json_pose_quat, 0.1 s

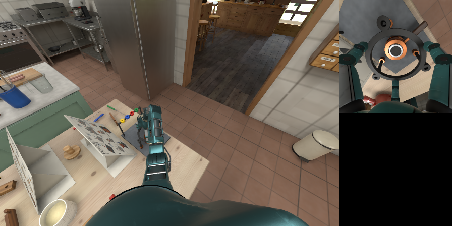R 584 -104 925, 0 0 -100, -74 -67 0, 136, tips 0 -75 153, 66 38 153, -67 39 152. Base. Head -26 49. Camera 102 -34 1643, 59 -29 -75, -43 -90 0
{"arm": {"position": [0.584, -0.104, 0.925], "rotation": [0.000, -0.913, 0.407, 0.000], "gripper": 0.136, "thumb": [0.000, -0.075, 0.153], "index": [0.066, 0.038, 0.153], "middle": [-0.067, 0.039, 0.152]}, "base": [0.000, 0.000, 0.000], "head": [-0.449, 0.850]}

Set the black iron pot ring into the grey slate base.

{"arm": {"position": [0.584, -0.104, 0.926], "rotation": [0.001, -0.913, 0.407, -0.001], "gripper": 0.121, "thumb": [0.000, -0.045, 0.155], "index": [0.023, 0.016, 0.153], "middle": [-0.024, 0.016, 0.152]}, "head": [-0.446, 0.850]}
